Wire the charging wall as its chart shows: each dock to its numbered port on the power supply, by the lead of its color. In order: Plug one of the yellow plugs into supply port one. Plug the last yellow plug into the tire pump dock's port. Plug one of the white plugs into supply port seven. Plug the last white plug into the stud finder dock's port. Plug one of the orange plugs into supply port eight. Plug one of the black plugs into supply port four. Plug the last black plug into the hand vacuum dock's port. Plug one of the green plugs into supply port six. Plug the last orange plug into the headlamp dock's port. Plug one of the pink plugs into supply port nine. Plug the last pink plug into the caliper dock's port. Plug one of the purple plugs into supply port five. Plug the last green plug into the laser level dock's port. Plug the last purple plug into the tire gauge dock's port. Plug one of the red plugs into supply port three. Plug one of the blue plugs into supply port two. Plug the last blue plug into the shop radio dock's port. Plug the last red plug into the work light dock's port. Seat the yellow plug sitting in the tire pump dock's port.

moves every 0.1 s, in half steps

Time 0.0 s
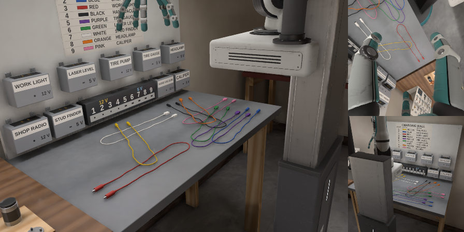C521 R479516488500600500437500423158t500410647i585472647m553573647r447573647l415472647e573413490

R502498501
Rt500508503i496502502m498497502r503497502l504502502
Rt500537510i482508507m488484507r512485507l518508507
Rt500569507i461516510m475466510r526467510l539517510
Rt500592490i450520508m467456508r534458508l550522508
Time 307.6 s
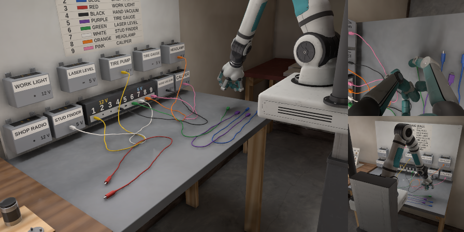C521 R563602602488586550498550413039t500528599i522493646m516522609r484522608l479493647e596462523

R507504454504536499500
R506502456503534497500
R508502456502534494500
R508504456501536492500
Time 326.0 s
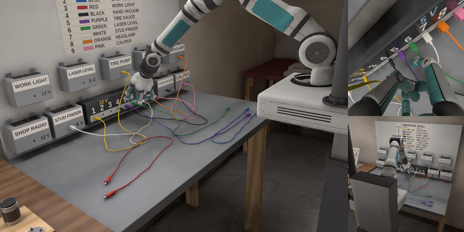C521 R450604578457582536563557447039t500528600i523495646m516522609r484522608l477495646e552488520

R602488460492518493500i499498501l502497501
R605494470492524491500
R608498481492528491500
R609500490494530492500i499499500
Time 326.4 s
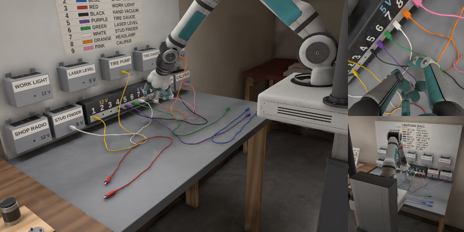C521 R475601570468587538556550433039t500528599i522494647m516522609r484522608l479493647e562476515

R611500503494532492500
R609500515496534494500
R607502525497536495500
R606504531499536496500
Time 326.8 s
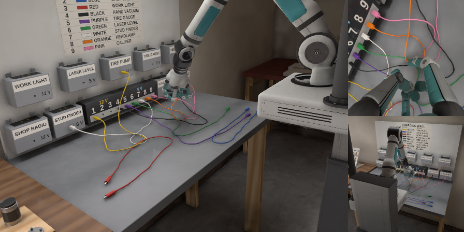C521 R498602572481589542539546420039t500528600i521493647m516522609r484522608l479493647e570470514

R602502534501538496500
R600502536503538499500
R597502537504538499500
R595502536504538499500
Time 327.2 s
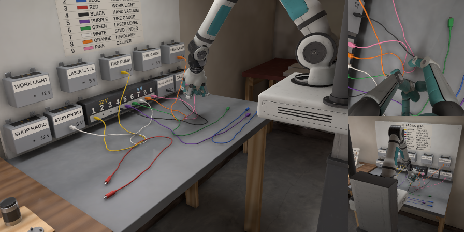C521 R518603579493589546518546413039t500528599i521493647m516522609r484522608l479493647e576467516

R594502536504536499500
R594502534506536500500
R592502533506536500500
R590504534508536501500
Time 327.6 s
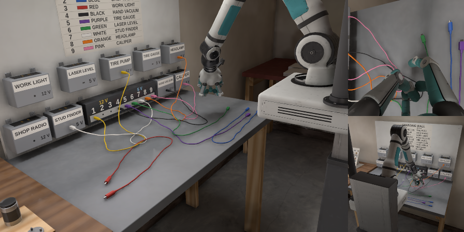C521 R541603588508587549491550414039t500528600i521493647m516522609r484522608l479493647e581466519

R586516533508536501500
R577528528508532501500
R551550519506520500500
R527568509504510501500
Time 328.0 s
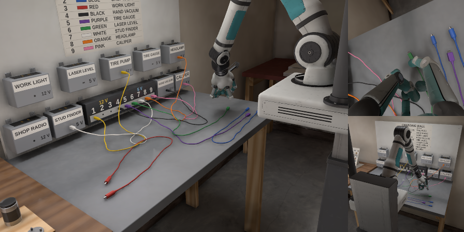C521 R557610595518584551472554421039t500528599i521493647m516522609r484522608l479493647e580469526

R510562501
R503544499
R501524498500500500500
R503510499
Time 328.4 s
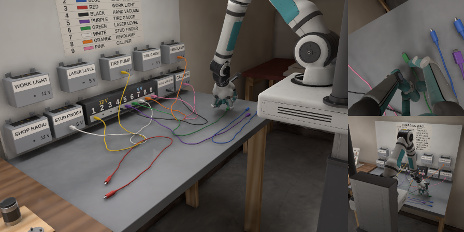C521 R558621595519584551470555422039t500528599i521493647m516522609r484522608l479493647e575476532

R502502501
hold
hold
hold
Ri498501500l502501500
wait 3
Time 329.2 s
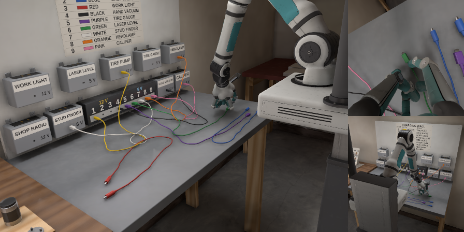C521 R558622595519584551470555422039t500528599i520494647m516522609r484522608l480494647e575476533

hold
hold
hold
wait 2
R509508509
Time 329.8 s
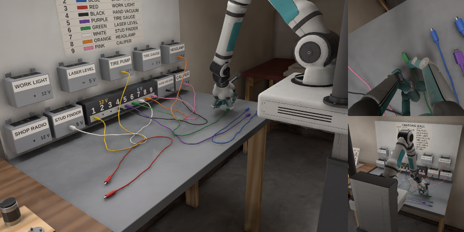C521 R558622595519584551470555422039t500528599i519494647m516522609r484522608l481494647e575476533

R515518518
R516524520
R513524517
R508524509
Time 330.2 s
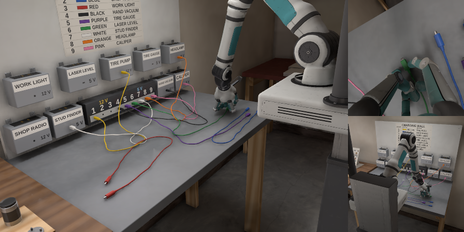C521 R561627599519584551470554422039t500528600i519494647m516522609r484522608l481494647e574480538

R503520503500500500500
R503510499
hold
hold
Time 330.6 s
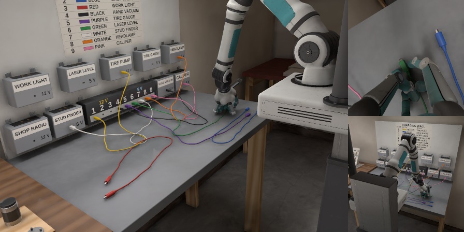C521 R561630599519584551470554422039t500528599i519494647m516522609r484522608l481494647e573482539

Ri493502499l508503498
Ri492503498
Ri492503498l508503498
Ri491503496l509503496
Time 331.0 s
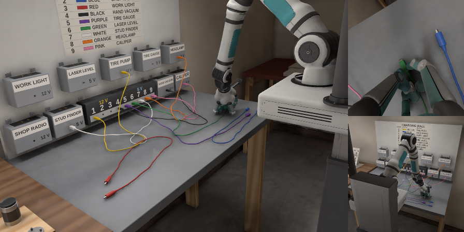C521 R561629599519584551470554422039t500528600i514496646m516522609r484522608l487497646e573482539

Ri490503496l510502496
hold
hold
Ri491502495
hold
hold
Ri488503493l513503493
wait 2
Ri487503493l512502493
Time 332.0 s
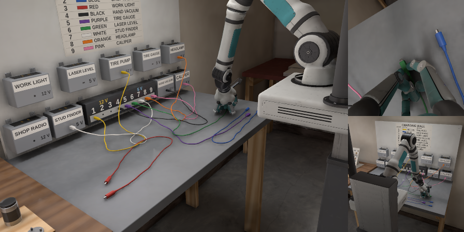C521 R561629599519584551470555422039t500528600i513497646m516522609r484522608l488498646e573482539

hold
hold
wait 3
R502478501
R502456501
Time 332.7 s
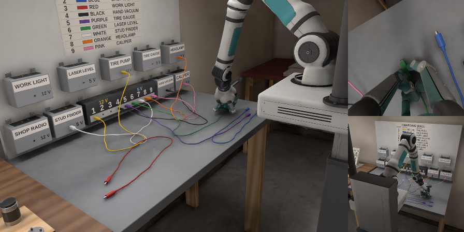C521 R561626600519584551470554422039t500528599i513498646m516522609r484522608l488498646e574481538

R503448499
R503454499
R502472501
hold
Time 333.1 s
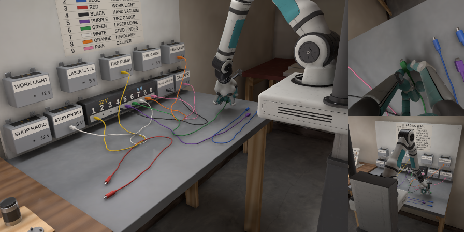C521 R561619599519584551470554422039t500528600i513498646m516522609r484522608l488499646e578474533

hold
hold
hold
R489476496502496501500
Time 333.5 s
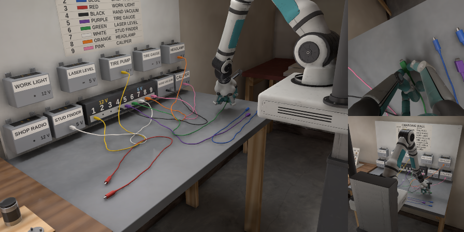C521 R561618599519584551470554422039t500528599i513498646m516522609r484522608l488499646e578475533

R473452493504492501500
R462434487506488500500
R453422484506482500500
R441420480506480502500
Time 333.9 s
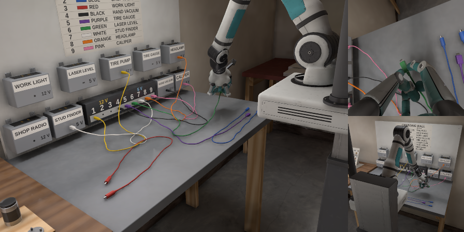C521 R551603597512582557479558421039t500528600i513498646m516522609r484522608l488499646e582467523

R437426475506478502500
R430436468504476499500
R427444461503476497500
R422456455503474497500
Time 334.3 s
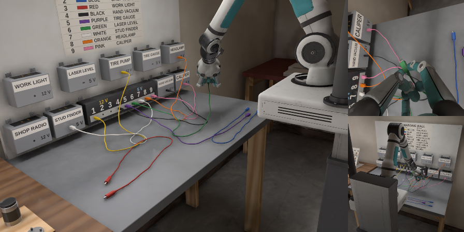C521 R537591590504580560492560421039t500528599i513498646m516522609r484522608l488499646e585462512

R420466450501472496500
R418474447499472496500
R419482446497474495500
R420484444497474495500
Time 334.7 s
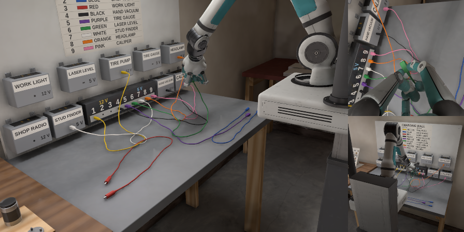C521 R515585577494580560513560421039t500528600i513498646m516522609r484522608l488499646e583462507

R418484443499474497500
R420482444499474497500
R420482444499476497500
R419482446499476497500
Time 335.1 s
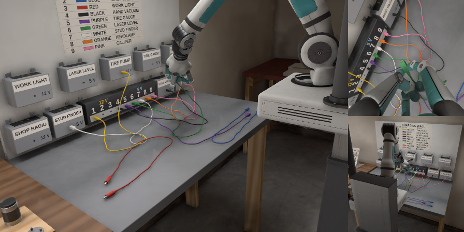C521 R496581564485580558530559425039t500528599i513498646m516522609r484522608l488499646e579463503

R419484446499476497500
R419482446499478497500
R419482446498478499500
R417482445498478499500
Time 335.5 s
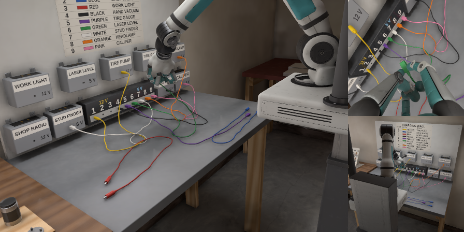C521 R477578551477581554544558431039t500528599i513498646m516522609r484522608l488499646e573465500

R419482446500478500500
R420482444500478500500
R420482444497480501500
R419484446497480501500
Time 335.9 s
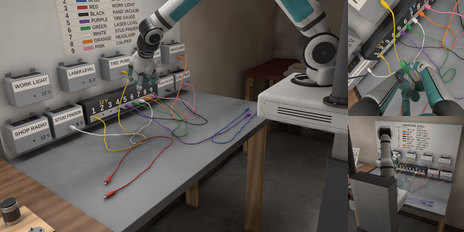C521 R458574538469582549554557438039t500528600i513498646m516522609r484522608l488499646e565469497

R417482447499480502500
R416482449499480502500
R418484456499482504500
R417486470499484504500
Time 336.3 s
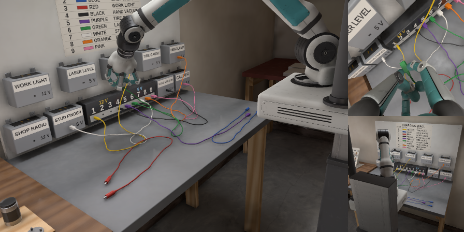C521 R441572529463582544561557446039t500528599i513498646m516522609r484522608l488499646e556476494

R415488490499488502500
R420492518499492502500
R430496540
R439500549
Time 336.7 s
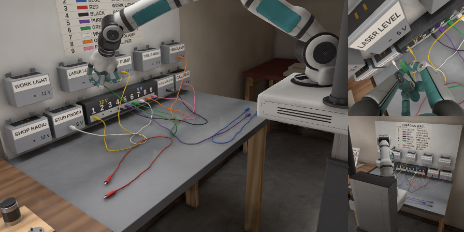C521 R421570532460582542564557449039t500528600i513498646m516522609r484522608l488499646e545488496

R448504548
R459506539
R472506528499498504500
R487504515
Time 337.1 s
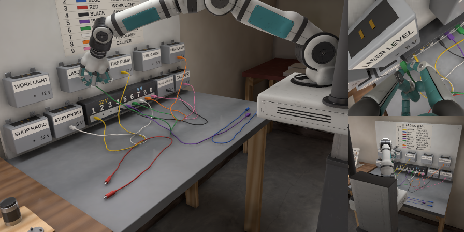C521 R412572539459582541564557449039t500528599i513498646m516522609r484522608l488499646e537500500

hold
hold
hold
hold
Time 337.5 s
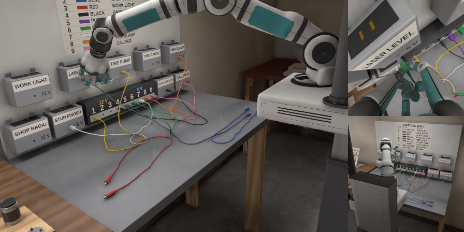C521 R412573540459581541564558449039t500528600i513498646m516522609r484522608l488499646e537501501

hold
R504496501
R503496503
hold
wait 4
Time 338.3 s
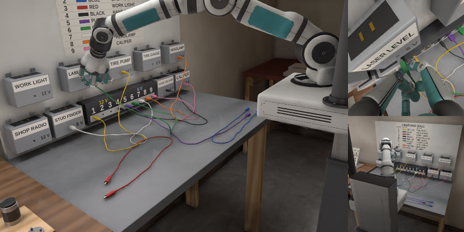C521 R412572540459581541564558449039t500528600i513498646m516522609r484522608l488499646e537501501

hold
hold
hold
R499496502499498502500
R497496503497496501500
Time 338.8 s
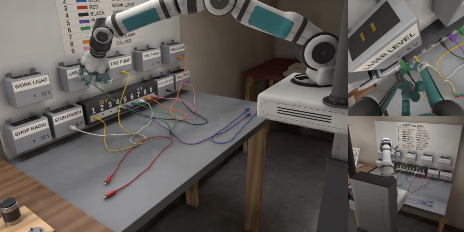C521 R411572541458581540564558450039t500528599i513498646m516522609r484522608l488499646e537501501

R496496505497496501500
R496496507
R496496507
R496498505
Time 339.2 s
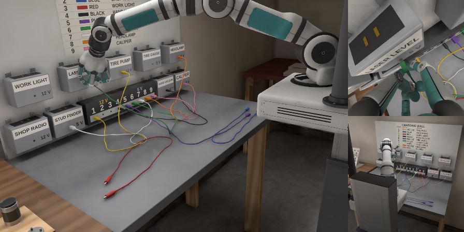C521 R409572542457582539565558450039t500528600i513498646m516522609r484522608l488499646e536503502

R499498504
R499496504
R499496504
R499498504
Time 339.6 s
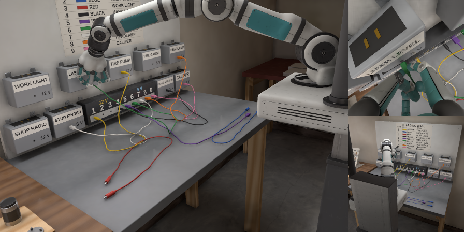C521 R409572542457582539565558450039t500528600i513500646m516522609r484522608l488500645e535505503

R496498505
R496498505
R497498508
R499496508
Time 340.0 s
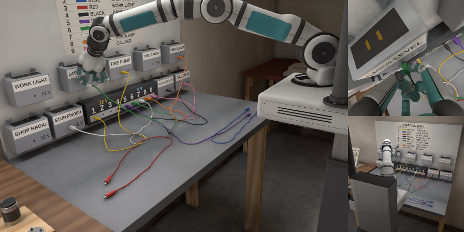C521 R408572543457582538565558450039t500528599i513502645m516522609r484522608l488502645e535507503

R497494508
R496492505
R498498506
R500504506
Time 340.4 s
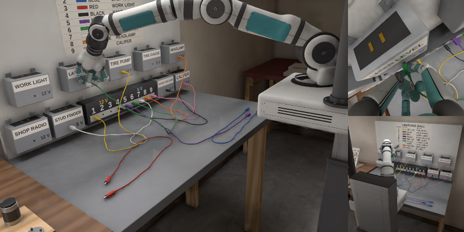C521 R407571543457582538565558450039t500528600i513503645m516522609r484522608l488503645e534508503

R500508506
R499508504
R498502506
R499496508
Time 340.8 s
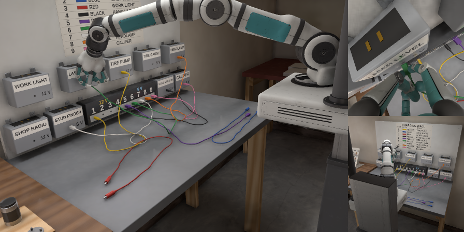C521 R407572543457582538565557450039t500528599i512504644m516522609r484522608l488503644e534508503

hold
hold
R500498506
hold
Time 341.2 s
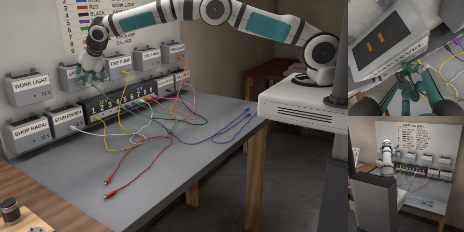C521 R407572543457582538565558450039t500528600i512504644m516522609r484522608l488503644e534508503

hold
hold
R500498506
R500494506
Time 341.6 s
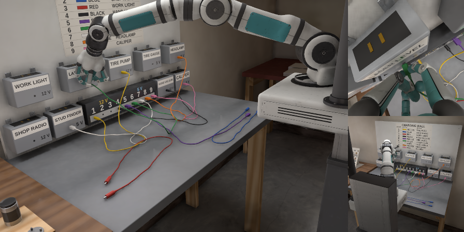C521 R407571543457582538565558450039t500528599i512504644m516522609r484522608l488503644e534508503

R501498509
R501504509
R500508506
R500508506
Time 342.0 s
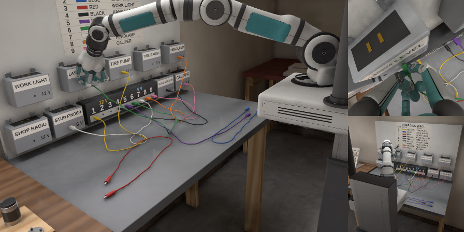C521 R407572544457582538565557450039t500528600i512504644m516522609r484522608l488504644e534508503

R499502508
R499496510
R501492511
R501492511
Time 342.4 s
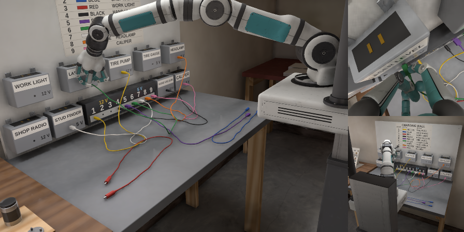C521 R407572544457582538565557450039t500528599i512505644m516522609r484522608l487504644e534508503

R499498508
R500504506
R500508506
R499506508
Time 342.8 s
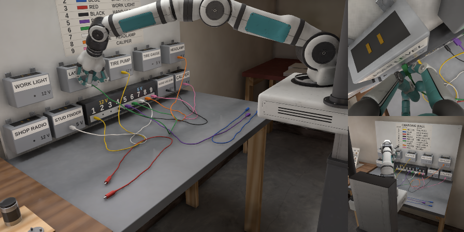C521 R407572544457582538565557450039t500528600i512505644m516522609r484522608l488504644e534509504

R499502508
R497494508
R497492508
R497492508
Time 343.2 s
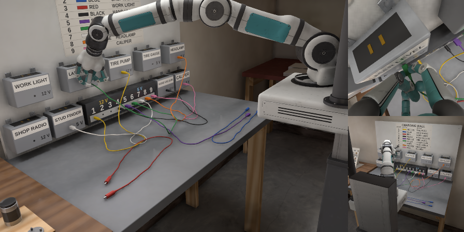C521 R406571544457582538565557450039t500528599i512505644m516522609r484522608l488504644e534509504

R499498508
R499504508
R500508506
R500508506
